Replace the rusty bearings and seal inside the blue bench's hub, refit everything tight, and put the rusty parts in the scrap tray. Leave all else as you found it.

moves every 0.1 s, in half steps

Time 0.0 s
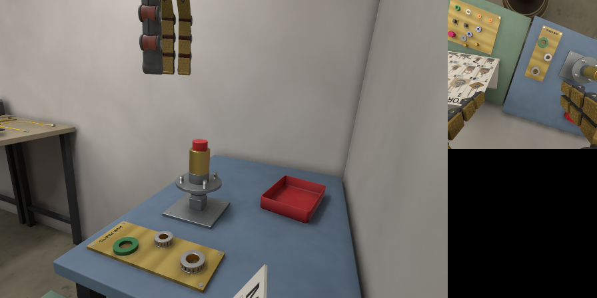C516 R485499338500600500498500600132e384401346

R498496500
B501502500
B503507500
B506514500
B509522500
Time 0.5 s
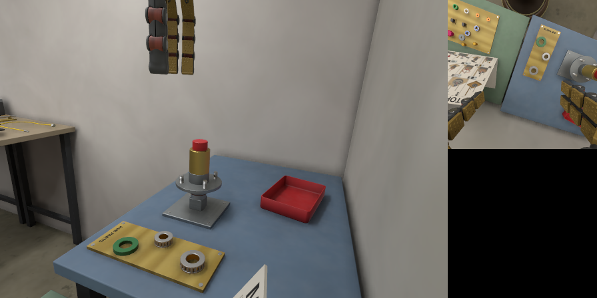C516 R487499341500600500498500600132e386401349

B512529500
B514535500
B517541500
B519547500
B521552501
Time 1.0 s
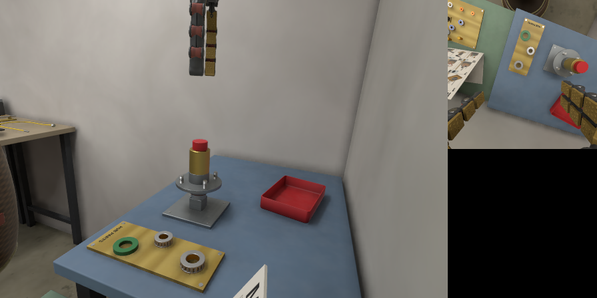C516 R496499363500600500498500600132e393401369

B523557501
B525560500
B526563500
B527565500
B527567500
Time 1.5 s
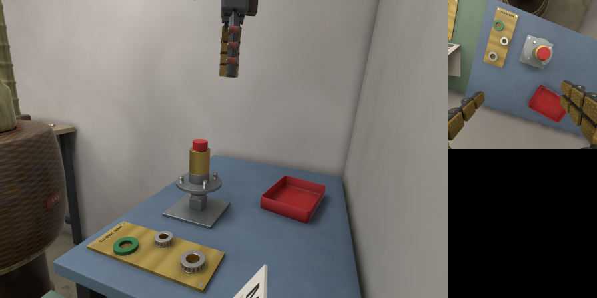C516 R509499397500600500498500600132e406401402

R496496499 B527567501
B527567501
B527566500
B527564500
B525561500
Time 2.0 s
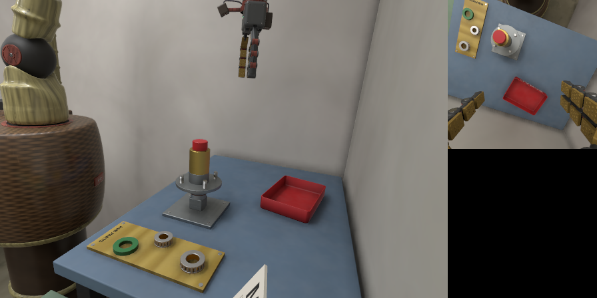C516 R522499433500600500498500600132e420401438

B524557500
B522553500
B520549501
B517544501
B515538500
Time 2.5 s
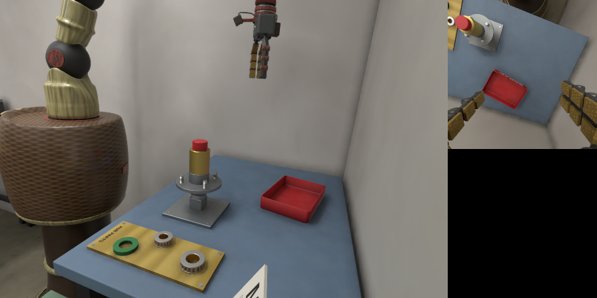C516 R533499460500600500498500600132e430400466

B513531500
B510524500
B507517500
B504510500
hold
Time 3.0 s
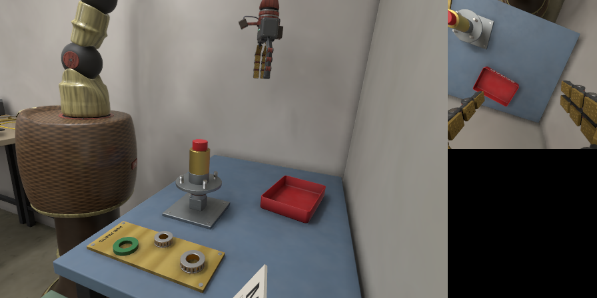C516 R537499470500600500498500600132e435400477

hold
hold
hold
hold
R483506481500500500460
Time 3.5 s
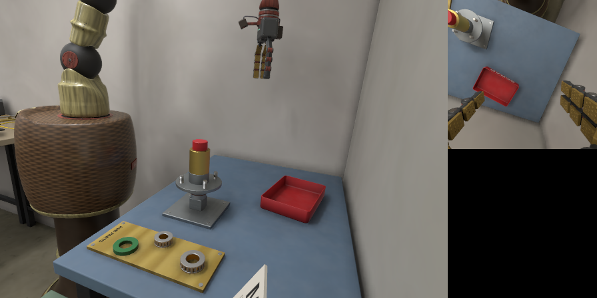C516 R536500470500600500498500600132e435401478

R464512459500500500460
R448520436500500500460
R440524425
R437528420
R439528420500500500460
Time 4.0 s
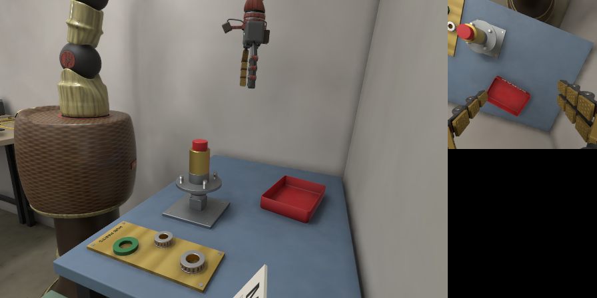C516 R522506451500600500498500600120e428397472

R438530422500500500460
R438530424498500500461
R436528424498500502500
R436528424
R436528422
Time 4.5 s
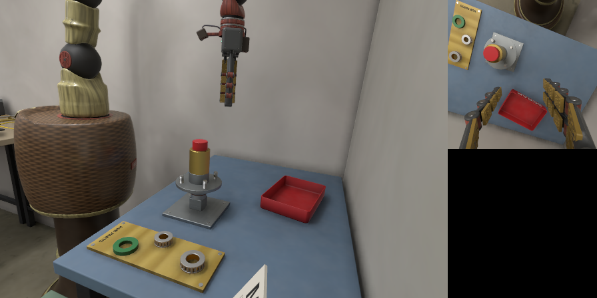C516 R506515431500600500497500600077e421396465

R436530422
R438528424
R443524429
R453520445
R466512462
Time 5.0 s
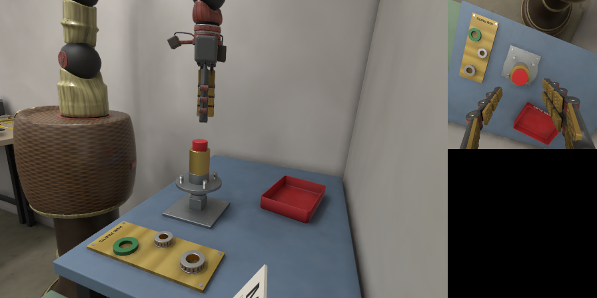C516 R492523412500600501498499600077e417397458

R481504482
hold
hold
hold
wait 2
R498494502
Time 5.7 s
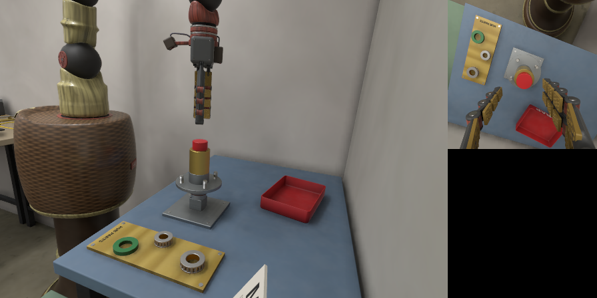C516 R491523410500600500498500600077e416397457

R495494503
hold
R497496504
hold
hold
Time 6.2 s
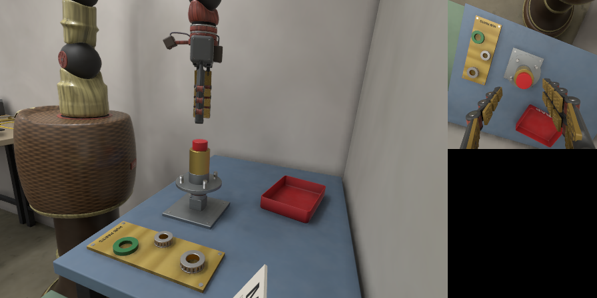C516 R491523411500600500498500600077e416397457

R497522504
R499548506
R499566508
R499570506
R497576506
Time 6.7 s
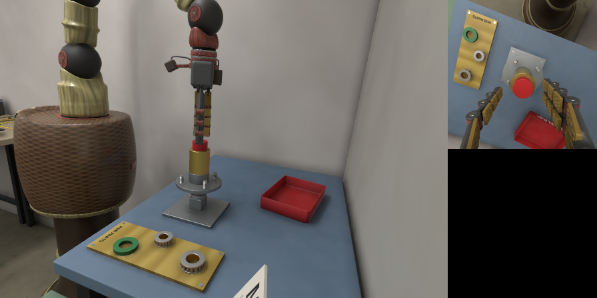C516 R491536411499600500498500600077e422401454

R497576506
R497566504
R498550502
R498524502
R497504504
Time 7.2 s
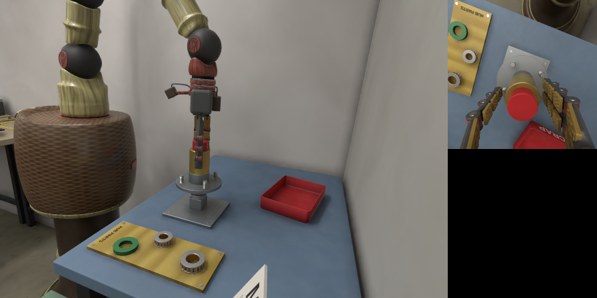C516 R491552412500600500498500600077e429408450

hold
R497496504500500500460
R498498502500500500460
R500498500500500500460
hold
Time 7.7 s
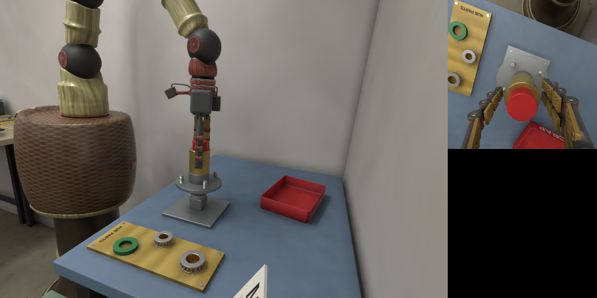C516 R491552412500600500498500600071e429408450

R498496502500500498460
R495496503500500498460
R495496503500500500460
R497496504500500502490
R497496504500500500490
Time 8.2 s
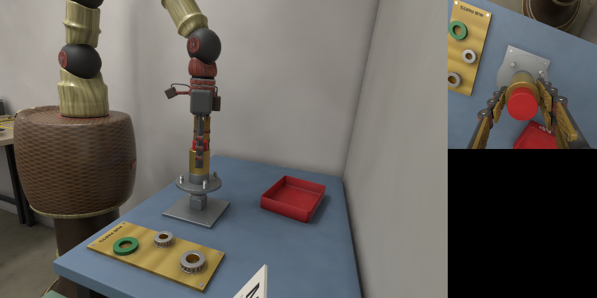C516 R491552412500600500498500600054e429408450

R497496504500500500490
hold
hold
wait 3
R497488504
R497482504
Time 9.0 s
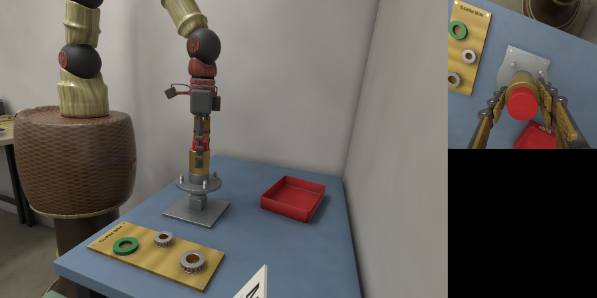C516 R491552412500600500498500600054e429408450

R497474504
R498470502
R498482502
R500492500
hold
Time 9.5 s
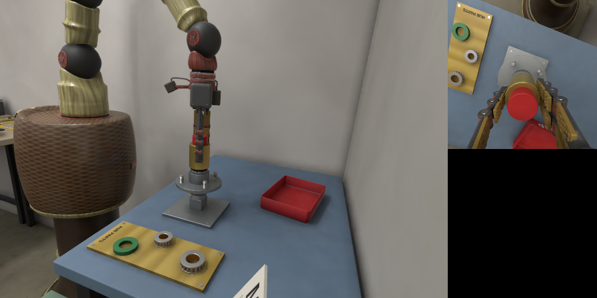C516 R491549412500600500498500600054e427406451

hold
R498486502
R495474503
R498468502
R498466502
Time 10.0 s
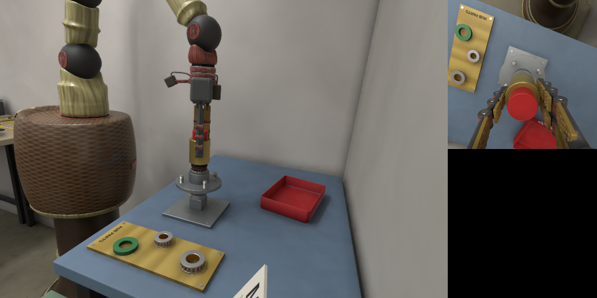C516 R491545412500600500498500600054e426404452

R498450502
R499436508
R496436536
R490450567
R489478589
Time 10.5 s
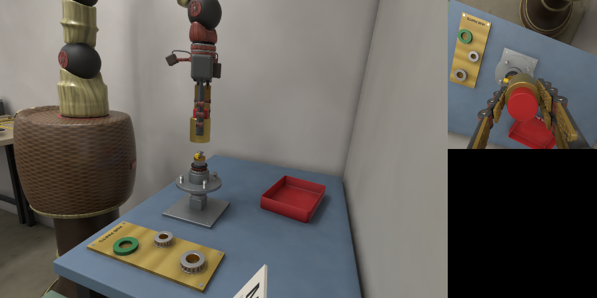C516 R490532421500600499498501600054e418398459

R490508596
R490534592
R491548586
R489562577
R488572567
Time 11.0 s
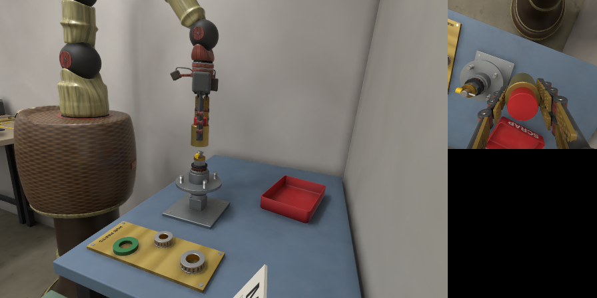C516 R488544444500600499498501600054e419398467

R491582555
R495588544
R494592534
R494594523
R495592515
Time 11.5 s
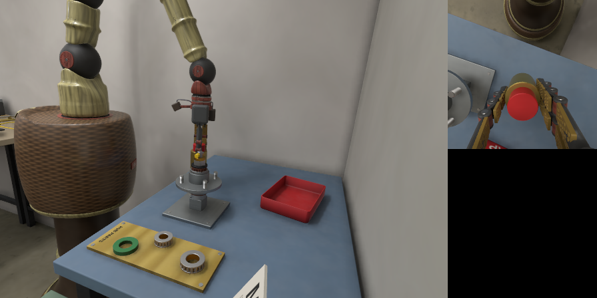C516 R487569454499600500498500600054e433409467

R497586508
R496564501
R496538499
R498518500
R496512499
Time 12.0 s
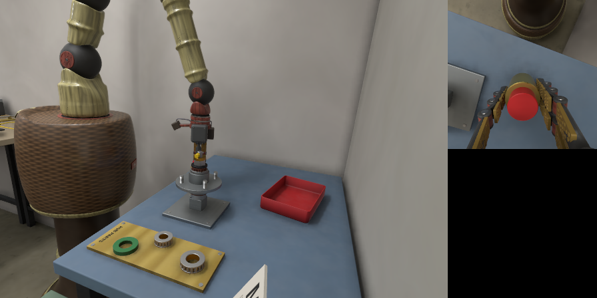C516 R487582455500600500498500600054e443418465

R498504500
hold
hold
R498500500500500500512
hold
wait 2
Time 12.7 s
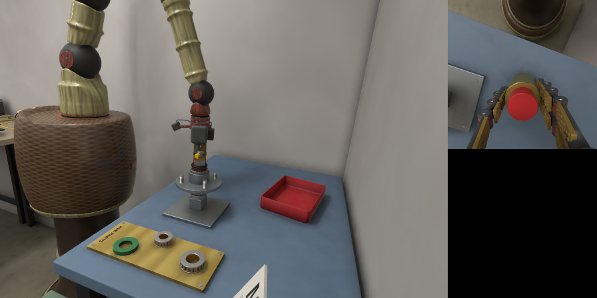C516 R487583454500600500498500600055e443419465

hold
hold
hold
hold
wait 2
R498470500
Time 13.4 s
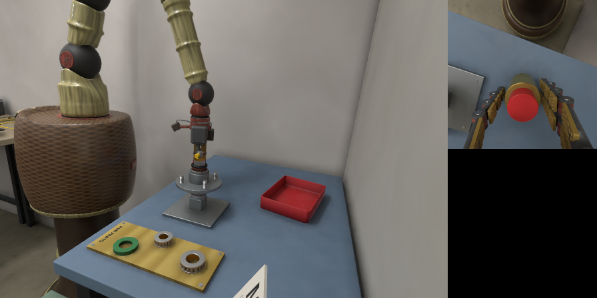C516 R487583454500600500498500600066e444419465

R498440500500500500471
R498412500500498498500
R496398499500494500466
R500390490500480500500
R502392478500464500500
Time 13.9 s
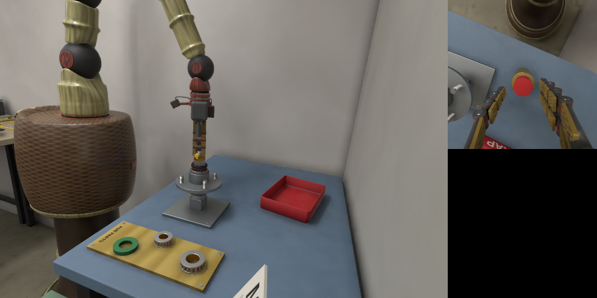C516 R486561454501600500491500600062e429405468

R501402458500450502500
R502414440500442502500
R502432419500438502500
R502450405500436500500
R502468395500436500500
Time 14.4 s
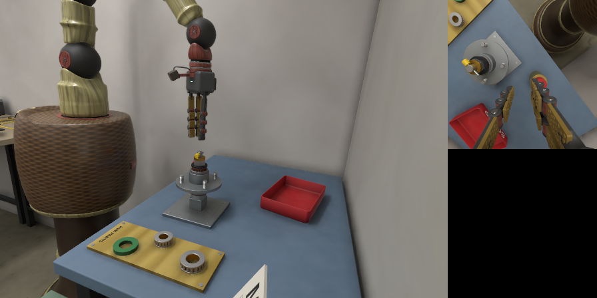C516 R487541436501600500442500582032e418398465

R503482391500436502500
R503496391498442502500
R502508397498450500500
R499514421498464500500
R499514445498476500500
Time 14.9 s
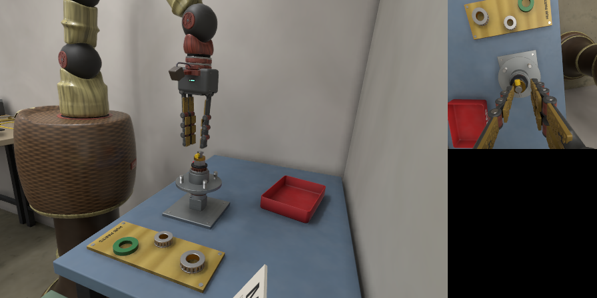C516 R488541409500600501411499546032e422403452

R498508473
hold
hold
hold
R500504502498494500492
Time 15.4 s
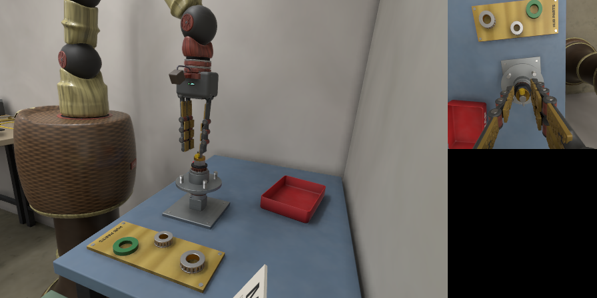C516 R488542406500600500409500541032e423404450

R500512502498488500500
R500520502
R500522502
R498514502500500498500
hold
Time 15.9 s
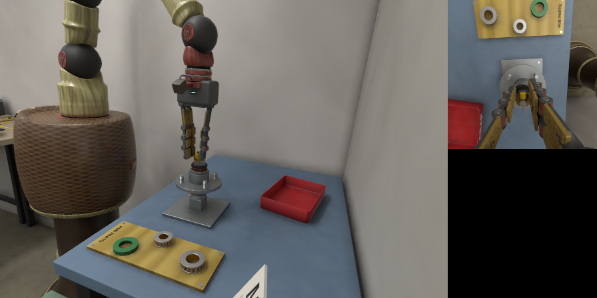C516 R489547406500600500407500536024e426406449

hold
R497496504500500500476
hold
hold
R498498502
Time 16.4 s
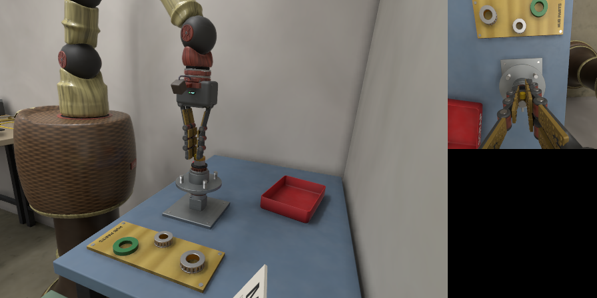C516 R489547406500600500407500536011e425406449

hold
hold
hold
hold
hold
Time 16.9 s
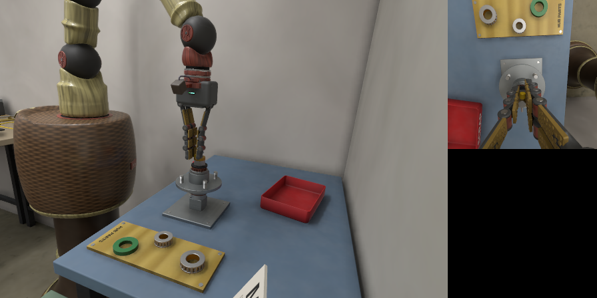C516 R488547406500600500407500536010e426406449

hold
R499496496
R496496489
R493496483
R492496478
R490496476
